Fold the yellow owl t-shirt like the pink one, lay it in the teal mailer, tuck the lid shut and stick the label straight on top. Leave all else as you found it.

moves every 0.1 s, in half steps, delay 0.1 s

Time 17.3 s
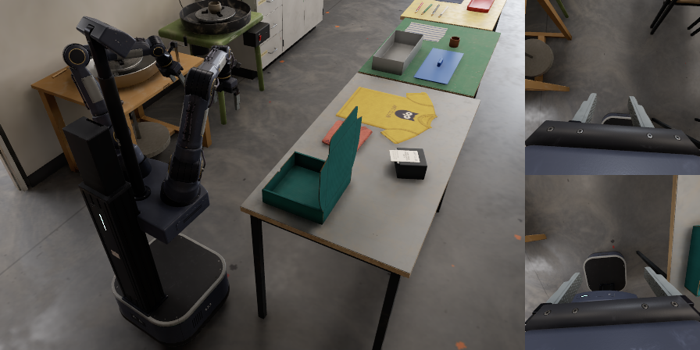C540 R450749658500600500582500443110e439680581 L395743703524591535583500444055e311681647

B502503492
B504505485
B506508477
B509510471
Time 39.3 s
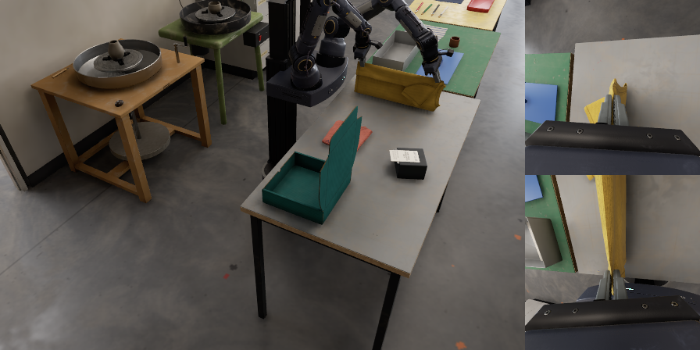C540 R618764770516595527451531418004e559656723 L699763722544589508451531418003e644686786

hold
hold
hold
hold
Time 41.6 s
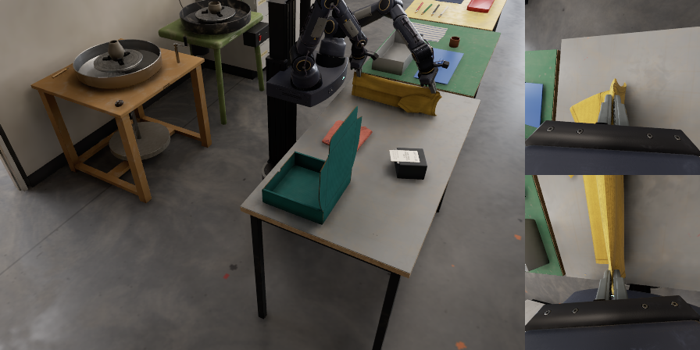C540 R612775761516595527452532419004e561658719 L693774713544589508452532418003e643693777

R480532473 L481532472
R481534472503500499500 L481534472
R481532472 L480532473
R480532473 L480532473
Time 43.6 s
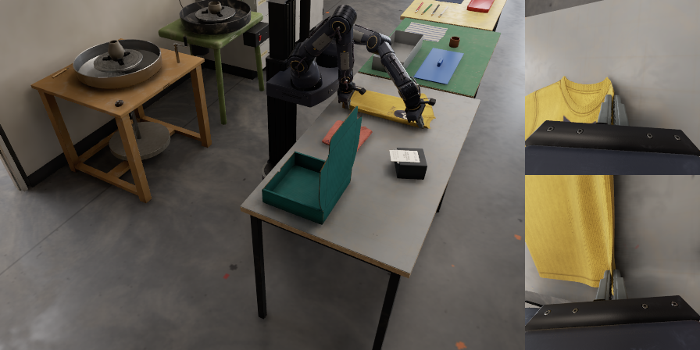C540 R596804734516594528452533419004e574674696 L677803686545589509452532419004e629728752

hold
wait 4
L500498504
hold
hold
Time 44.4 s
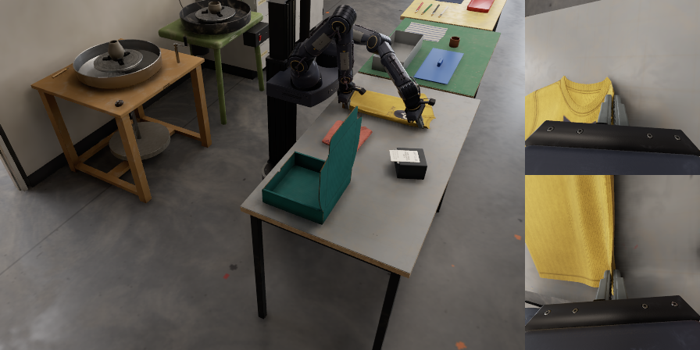C540 R596804734517594528452533419004e574674696 L677803686545589509452532419004e629728752

hold
R501500503498500499514 L499498502500500500515
R501498503 L499496502
R498498504500500500500
hold
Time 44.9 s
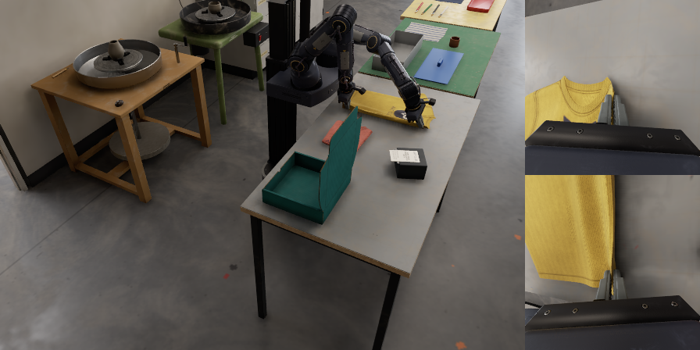C540 R596804734517595528452532419004e574674697 L677803686545589509452532419004e629728752

hold
hold
R499496502500500500508 L498496504500500500508
R499494502 L499494502
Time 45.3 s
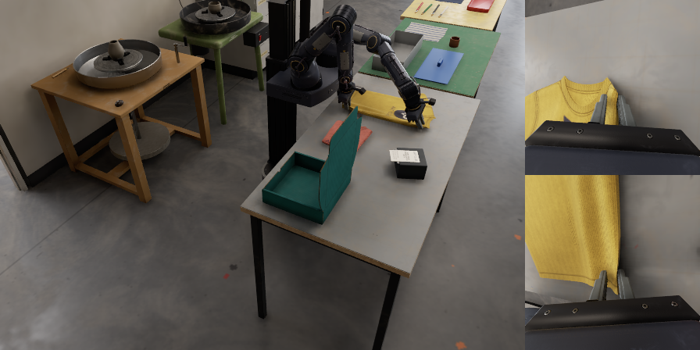C540 R596804734517595528452533419024e574674696 L677803686545589509452532419025e629728752

R498492499500500500508 L497490501500500500508
R496490498 L497490501
R496488498497500501508 L496488498498500499508
R496488495 L494488494497500501500
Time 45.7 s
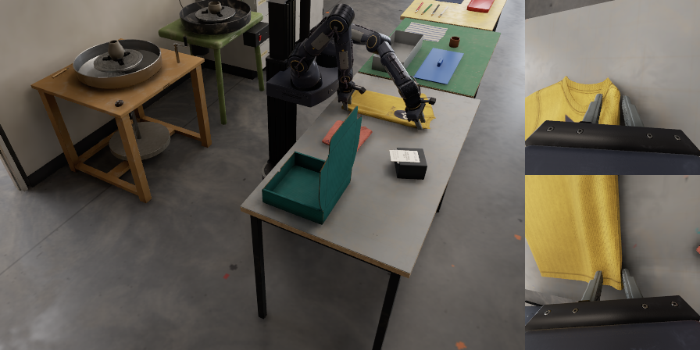C540 R596802733517595528452533419040e572673696 L677802685545589509452533419041e628727752

R493484492494500503510 L493482492494500503510
R490480488490500506500 L492478489490500506500
R491472491487500507500 L491470491487500507500
R493466492486500509500 L492464494486500509500
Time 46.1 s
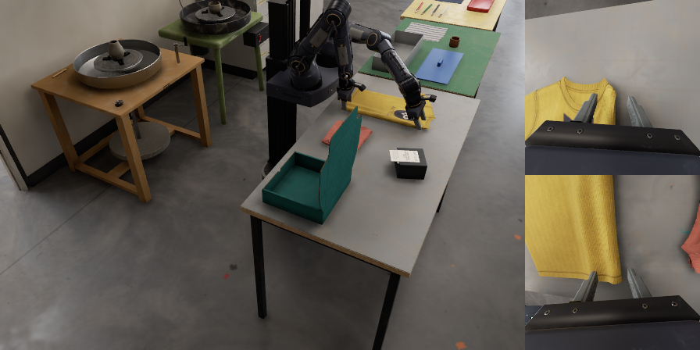C540 R595799731514596523451527417052e569669700 L676798683542590504451527417053e629725753

R494460494483500511500 L496460495483500511500e531458528
R498458499480500512500 L496458498480500512500
R501460503480500512500e478470558 L500458504480500512500
R502466505483500511500e484480546 L501462507483500511500
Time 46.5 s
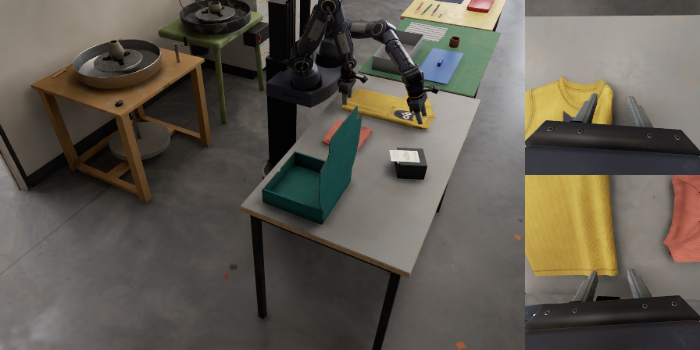C540 R594790730507599511449513415052e563660714 L675790682536593493450513415053e634715758

R502476505486500509500e493488535 L502474505486500509500
hold
hold
hold
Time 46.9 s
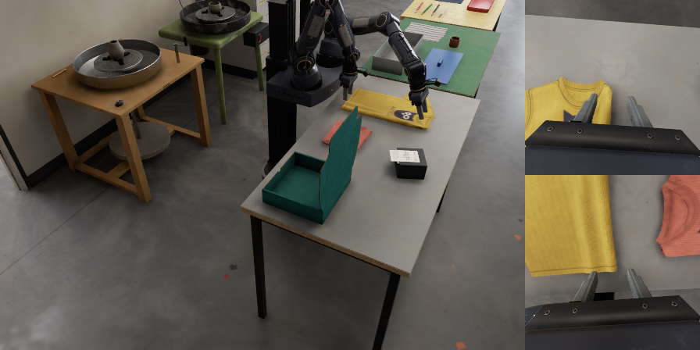C540 R594786731502600503449504414052e560657721 L675786682531594485449504414053e638708764

hold
R501498498 L501496507
R502496492498500499500 L501496514
R504492484 L503494524499500502500
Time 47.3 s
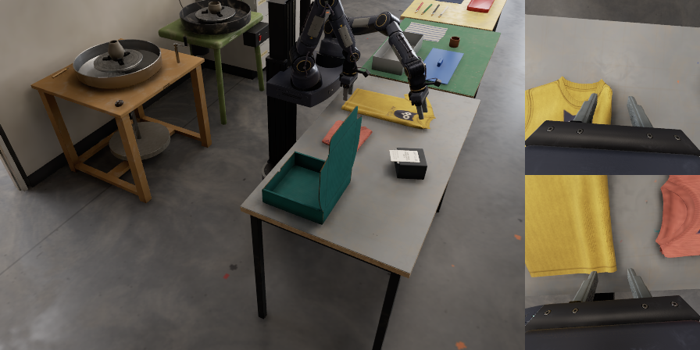C540 R594786730502600503449504414052e560657720 L675786683531594485449504414053e639708764

R506488476497500501500 L503490533
R512484465496500500500 L504486543
R518482458495500497500 L505486555501500503500
R528482456495500497500 L504484565
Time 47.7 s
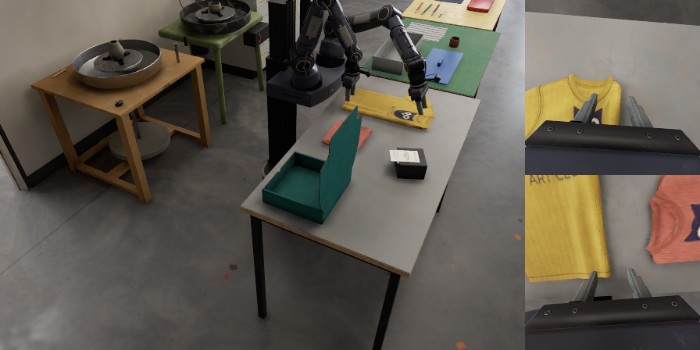C540 R596784724502600501449502414052e557657719 L676784690530594485449503414053e641702770

R537484456494500499500 L503482574500500504500
R549486460493500496500 L500482580500500504500
R557488460495500493500 L500484584500500504500e520456568
R565490462496500491500 L495488586500500504500e518460569
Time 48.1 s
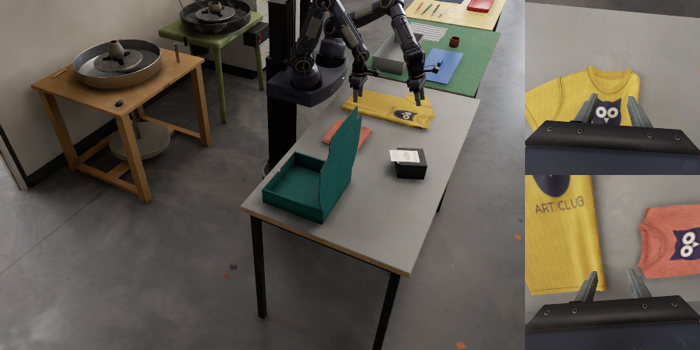C540 R605781715505600497449500414052e557657716 L676781706528595485449501414053e645692782

R569492464495500493500 L492490582502500505500
R571494465493500492500 L489494580502500505500
R571494465493500492500 L487496584503500506500
R570494467496500491500 L486498590503500506500
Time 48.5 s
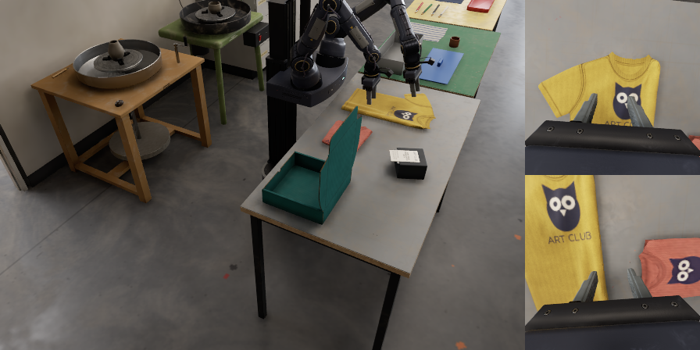C540 R621780707510599494449500414052e564660715 L675779723524596485449500414053e647683796

R570496472496500491500 L482498593505500507500
R572498475496500491500 L478500597505500507500
R570500483495500493500 L474500595505500507500
R574502490495500493500 L471498593505500507500
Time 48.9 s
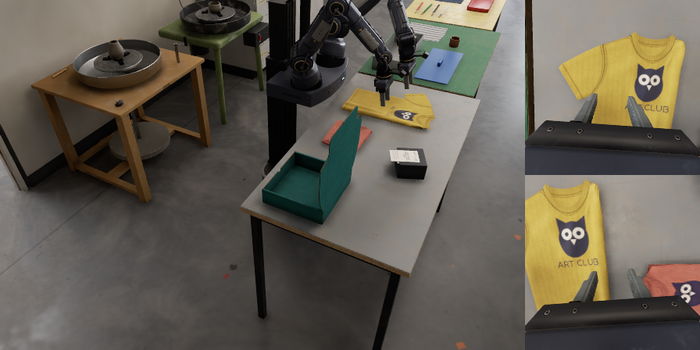C540 R634779701515598491449500414052e572664714 L671779740520597487449500414053e646676809

R576502498497500494500 L466498589505500507500
R579504506497500494500 L460500579505500507500e485480553
R578506510497500494500 L455500567505500507500
R578508515495500493500 L448500551505500507500
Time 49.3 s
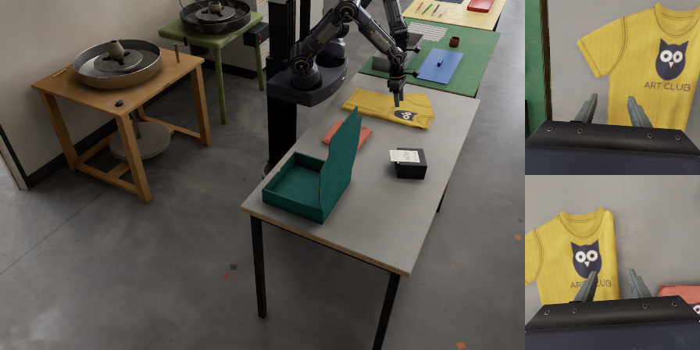C540 R652780701520597488449500414052e582669715 L663779760515598491448500414053e642670822

R577510517495500493500 L439500542503500506500
R573510521497500494500 L428504532503500506500
R571510524498500492500 L420508530505500507500
R568512525498500492500 L414514529505500507500
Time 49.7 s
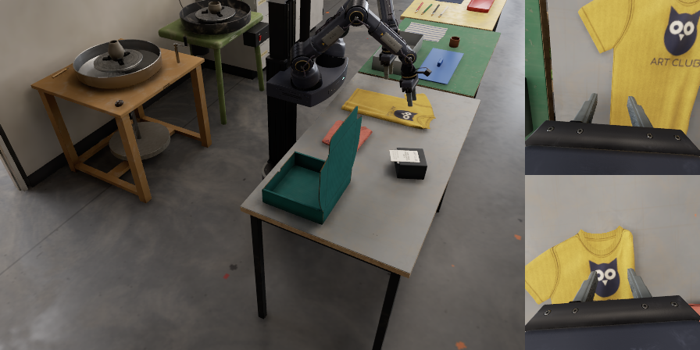C540 R669783705524596486449500414052e593676719 L650780768510599493449500414053e637666827

R564514525497500494500 L411518530505500507500
R559518529497498496500 L413524526505500507500
R558522531497498496500 L421528521505500507500
R556526535 L432530509503498506500e512510461
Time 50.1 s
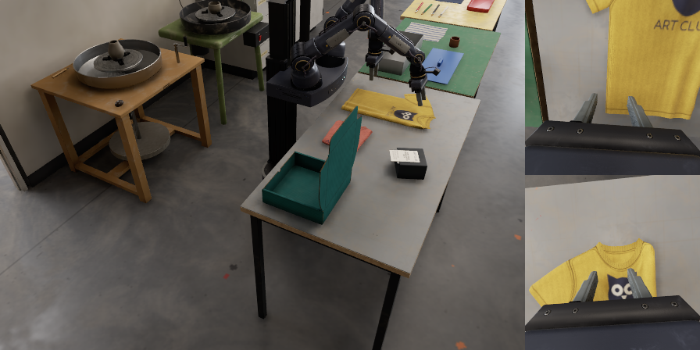C540 R682786711527595484450500414052e601684724 L632784774505600497449500414053e633664824

R551528536499498497500 L442532498503496506500e517516452
R544526537499496497500 L451534485
R535524532 L458534477503498504500
R525518525499498497500 L466528475501498503500
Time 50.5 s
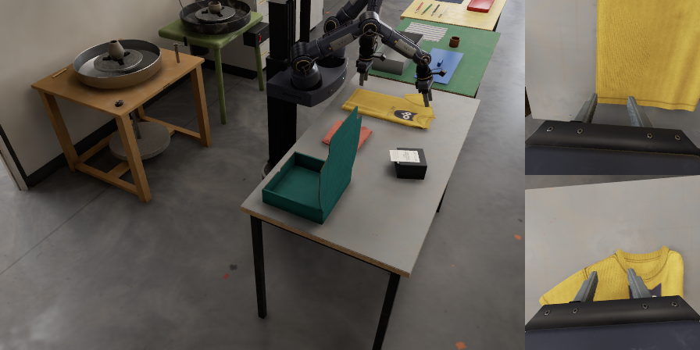C540 R693792718528594484451500413052e609694730 L621792772502600499450500413053e636667814

R521516520 L473524479501498503500
R513508514499500497500 L483516484
R507506508 L490510490
R503500504
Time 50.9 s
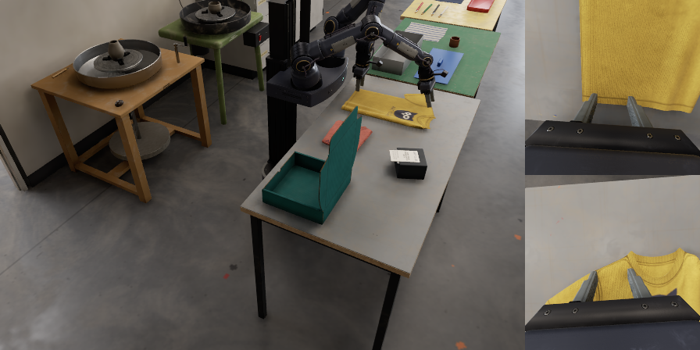C540 R697795722530594483451500413052e612699733 L616796768500600500451500413053e636670803

hold
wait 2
L498500499
R496498498 L496500498
L496500498
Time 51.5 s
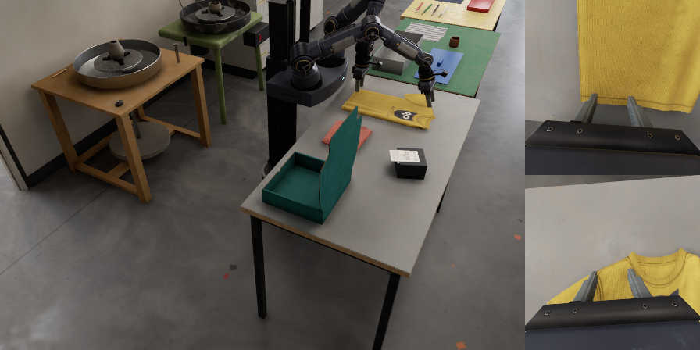C540 R698796722530594483451500413052e613700733 L616797768500600500451500413053e636670802

hold
hold
R497500501 L498502499
R497504501 L498504499
R497510501 L497510501
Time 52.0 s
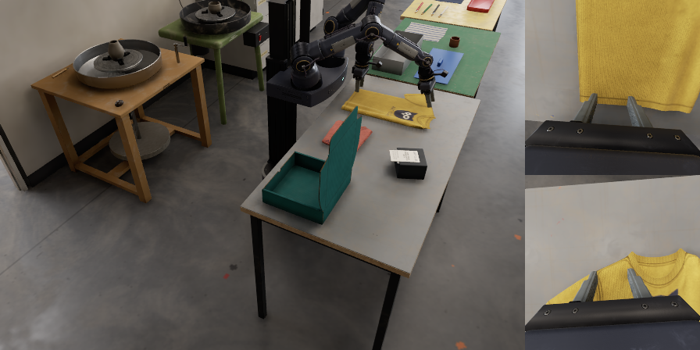C540 R697796722530594483451500413052e612700733 L616797768500600500451500413053e636670801

R496514500 L497514501
R496518500 L497518501
R496520500 L497522501
R496522500 L497524501
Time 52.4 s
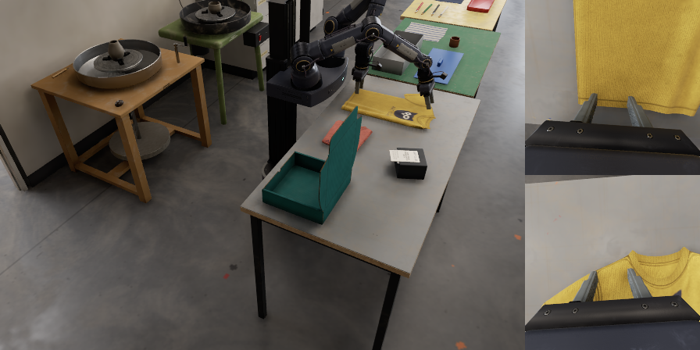C540 R697799722530594483451500413052e613701733 L615800768500600500451500413053e636672798

R496522500 L497524501
R495522502 L497520501
R496516500 L497516501
R497510501 L500510500
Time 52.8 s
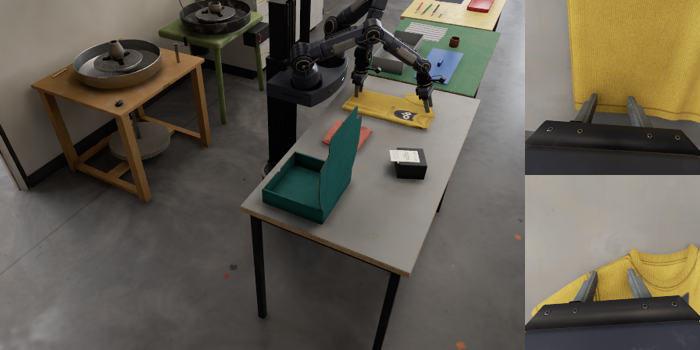C540 R696804722530594483451500413052e614704733 L615805768500600500451500413053e635675791

R497504501 L500506500
R497502501
hold
hold
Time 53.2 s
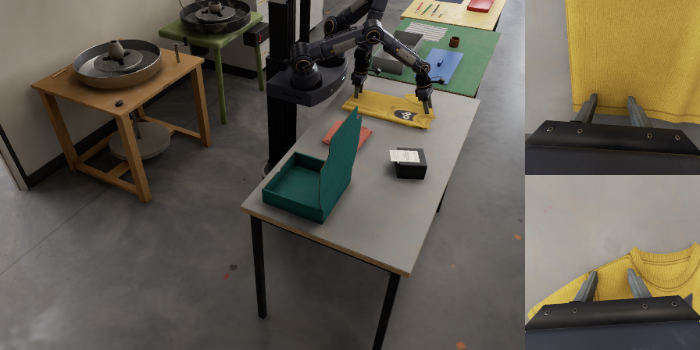C540 R696805722530594483451500413052e615705733 L615806768500600500451500413053e635675790

R496502498500500500493 L496504498500498500492
R496502495500500500490 L496504495500498500490
R494500494 L497504494500500500490
R492500494500500500490 L496504495500500500490
R494502494500500500490 L496504495
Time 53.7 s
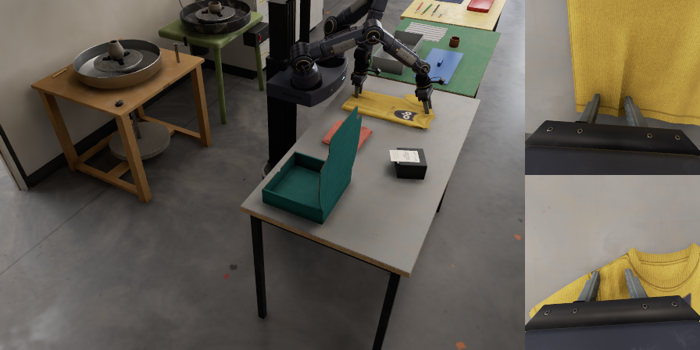C540 R696805722530594483451500413044e614704733 L615806767500600500452500412043e635675790

R495502493500500500490 L494504494500500500491
R495500493500500500496 L495504493
R495500493500500500490 L496504495500500500496
R495502493 L494504494
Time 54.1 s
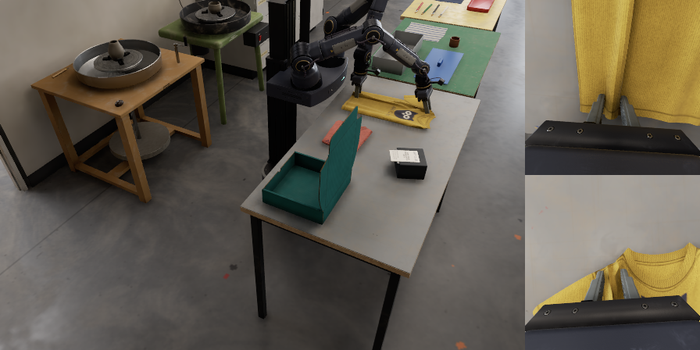C540 R695805721530594483451500413028e614704732 L614806766500600500451500413027e635676789

R496500495500500500496 L494504494500500500493
R494500494 L495504493
R494502494500500500493 L496504495500500500495
R495502493 L494504494
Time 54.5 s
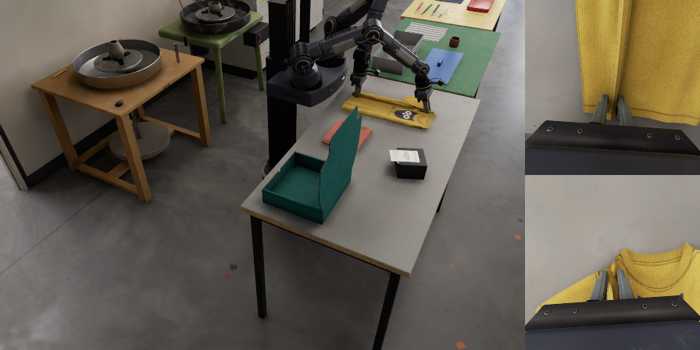C540 R695805720530594483451500413017e614703732 L614806765500600500452500413016e634676788

R494500494500500500495 L494504494500500500494
R493502492500500500495 L493504492500500500494
R493502492 L493504492
R495500493 L495504493
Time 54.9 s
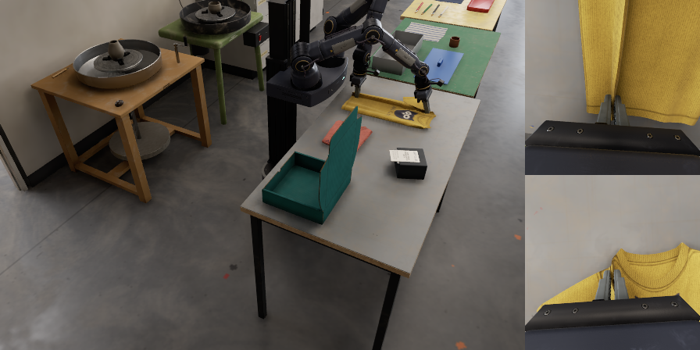C540 R694805718530594484451500413005e613703731 L613806764501600500452500413005e634676787

R496502495 L496504495
R496502498499500502490 L496504498499500502490
hold
hold
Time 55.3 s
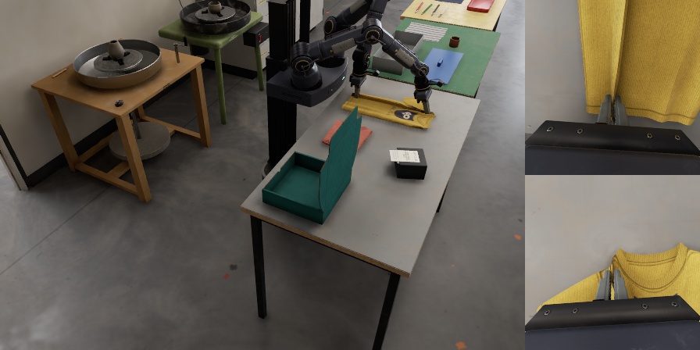C540 R693805717530594483451500413005e613702730 L613806763500600500452500412004e634676787

R496502498500500500500
hold
hold
R498498499 L496502498
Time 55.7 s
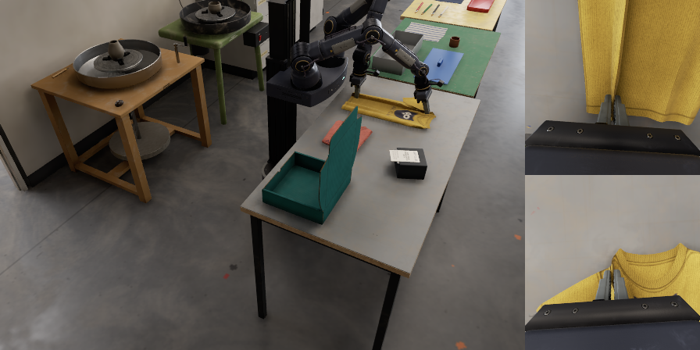C540 R693805717530594483452500413005e613702730 L613806763500600500452500412004e634676787

R496496498 L496498498
R497490496497500501500 L496492498
R497482496 L496484498497500501500
R496472495497500501500 L495476497
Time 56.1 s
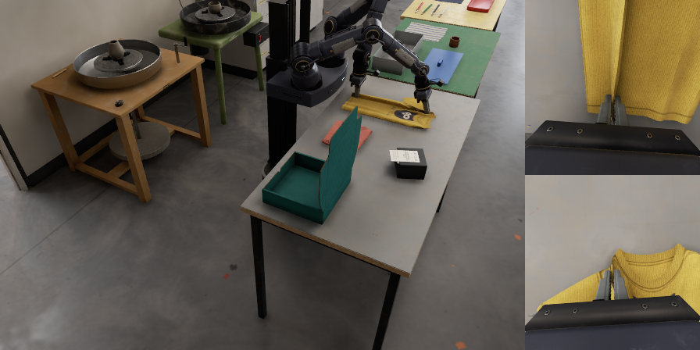C540 R693804717529594483452499412005e613702730 L612805762500600500452499412004e634676788

R494468494496500503500 L494472494496500503500
R493466492495500502500 L491466491496500503500
R492460489494500503500 L492462489494500503500
R491458486494500503500 L490460488494500503500
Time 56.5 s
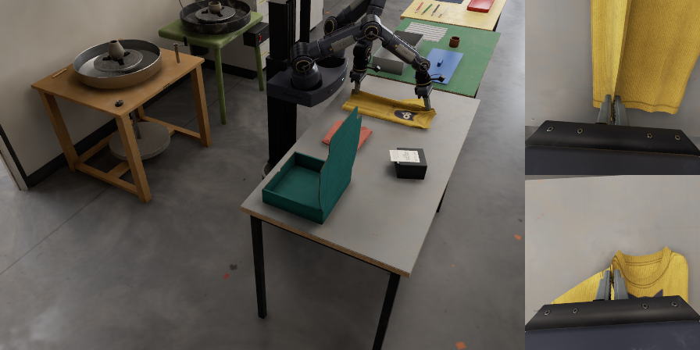C540 R692798715529594480452496413005e611698731 L611799761498600497452496412004e635673794

R490456485494500503500 L490458485494500503500
R489458483494500503500 L487458482494500503500e509490539
R487456482493500505500 L486458479493500505500
R486458479493500505500 L486458479493500505500
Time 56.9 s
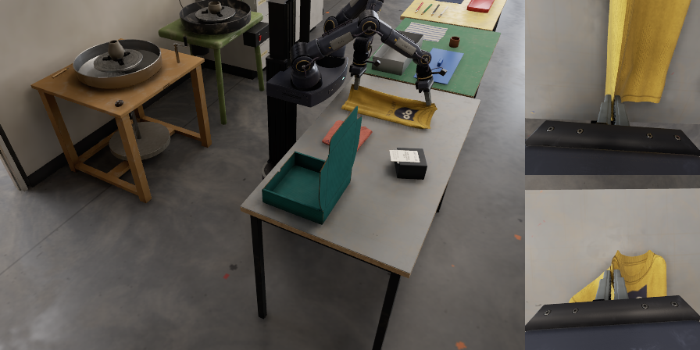C540 R690789712526594476452491413005e609693731 L609790757496600492452491413004e635669802

R485458476492500502500 L485460478494500503500
R484462475494500503500 L484462475494500503500
R484462475493500505500 L485464474494500503500
R482466474493500505500 L485468474493500505500
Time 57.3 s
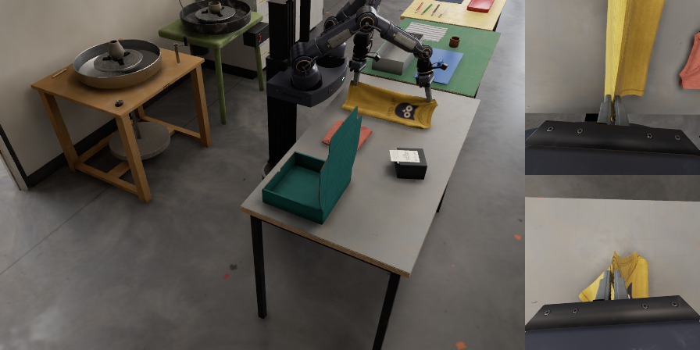C540 R688780707523593472452485413005e606688731 L607782752493599487452485413004e635667808

R483468473492500502500 L482470474493500505500
R481470472492500502500 L481470472493500505500
R482472470493500505500 L480472469492500502500
R480474469493500505500 L479474468492502502500
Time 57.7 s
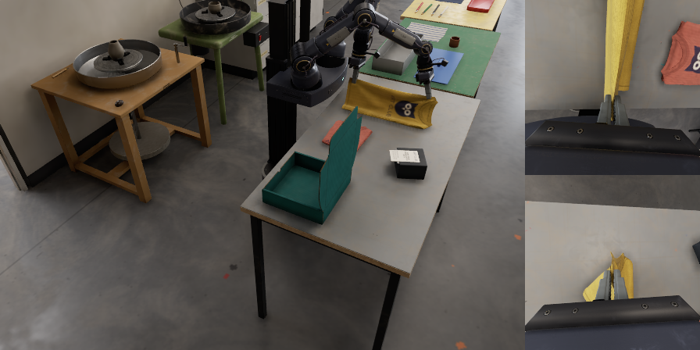C540 R685775702521592467453480414005e603685730 L604776747490598483453480414004e634666810

R478474465493502505500 L478474465491502504500
R478476465492500502500 L478478465493500505500
R478478465492500502500 L478480465493500505500
R479482468494500503500 L480484469494500503500
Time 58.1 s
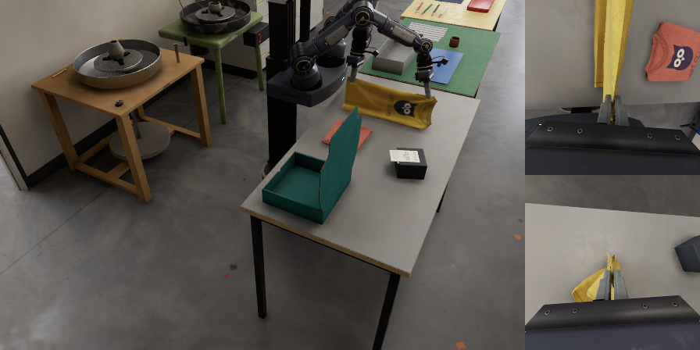C540 R681770695518591463453475415005e600682729 L600771740488597478453474416004e633666809

R483484473495500504500 L483486473494500503500
R485490476495500504500 L485490478
R487492482 L487492482496500503500
R490494488497500501500 L490494488
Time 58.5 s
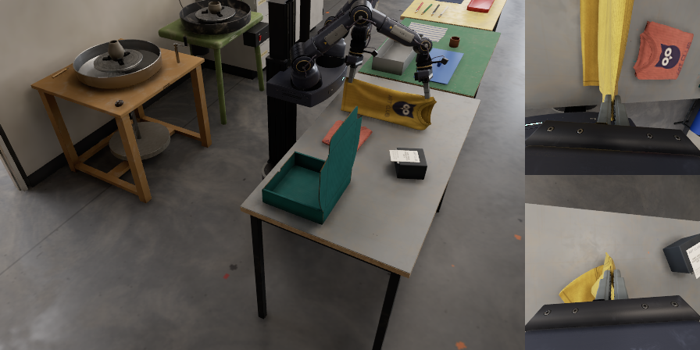C540 R677767689516590459454470416005e598680727 L597768734485596474454470417004e632666806

R495494493 L495496493497500501500
hold
hold
R499498502498500499500 L497498501
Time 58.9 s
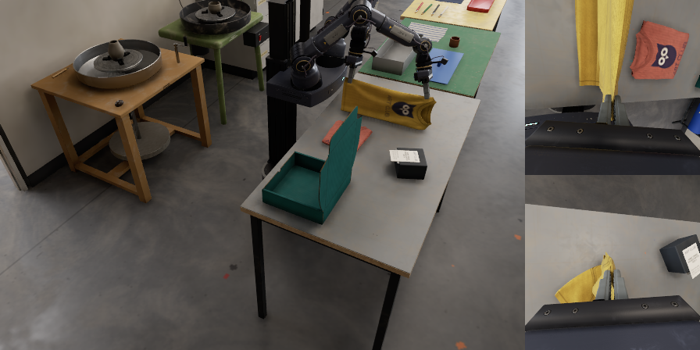C540 R676766686516590458454469417005e598679727 L596767732485595473454469417004e632666805

hold
hold
hold
R497500501
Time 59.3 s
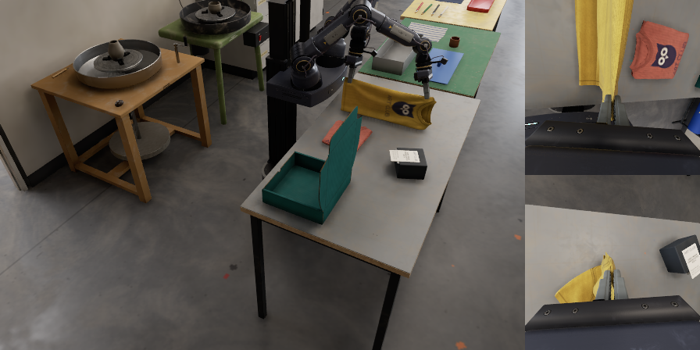C540 R676766687516589458454469417005e598679727 L595767732485595473454469417004e632666805

hold
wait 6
R499500502 L499500502
R500502504 L500504504
R502506508 L502508508e511504501
